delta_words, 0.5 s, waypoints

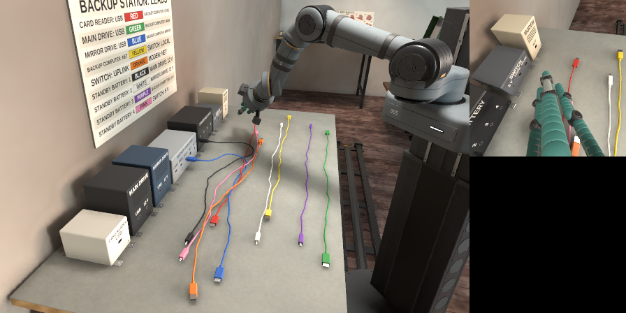R 44 453 1318, -26 56 79, 74 -41 54, 30. Base. Camera 552, 1 45 89, 100 -1 0

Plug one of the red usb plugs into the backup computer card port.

R right 57 down 25 away 102 tipnear 6 cw 33 tipright 1 B500500500
